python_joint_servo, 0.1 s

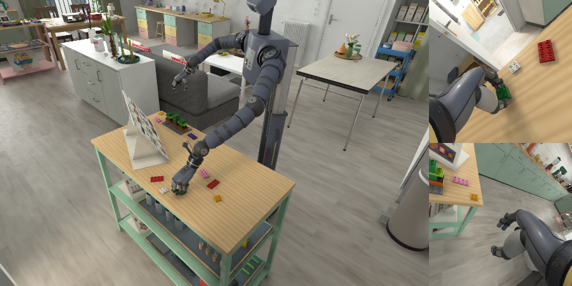R joints 47 68 -69 114 36 -56 60, 507 -312 116, -1 0 -100, 100 -4 -1, 48, tips 15 15 124, 24 78 125, 6 78 125, -10 40 66, -21 39 60. L joints 56 51 -78 38 75 -29 22, 623 596 22, 0 0 -100, -89 -45 0, 26, tips 15 -25 124, 24 -66 126, 6 -66 125, -10 -40 61, -21 -40 55. Torso joints 829. Base. Camera 697 1470 893, -20 -79 -57, -97 23 3
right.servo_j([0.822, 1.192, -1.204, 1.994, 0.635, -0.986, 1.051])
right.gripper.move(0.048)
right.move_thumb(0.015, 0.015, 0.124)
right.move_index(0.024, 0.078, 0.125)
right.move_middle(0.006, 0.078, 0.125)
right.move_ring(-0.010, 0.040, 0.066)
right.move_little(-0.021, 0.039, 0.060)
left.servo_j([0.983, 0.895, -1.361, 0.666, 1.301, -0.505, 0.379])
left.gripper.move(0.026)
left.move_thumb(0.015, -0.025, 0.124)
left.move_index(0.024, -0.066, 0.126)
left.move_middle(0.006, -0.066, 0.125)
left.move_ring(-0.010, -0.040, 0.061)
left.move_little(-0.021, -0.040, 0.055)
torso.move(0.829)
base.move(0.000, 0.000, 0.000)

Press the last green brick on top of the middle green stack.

right.servo_j([0.822, 1.193, -1.204, 1.994, 0.635, -0.985, 1.051])
right.move_index(0.023, 0.078, 0.125)
left.servo_j([1.007, 0.944, -1.385, 0.791, 1.196, -0.543, 0.522])
left.gripper.move(0.011)
left.move_thumb(0.017, -0.049, 0.116)
left.move_index(0.022, -0.052, 0.122)
left.move_middle(0.005, -0.055, 0.121)
left.move_ring(-0.010, -0.040, 0.058)
left.move_little(-0.021, -0.040, 0.053)
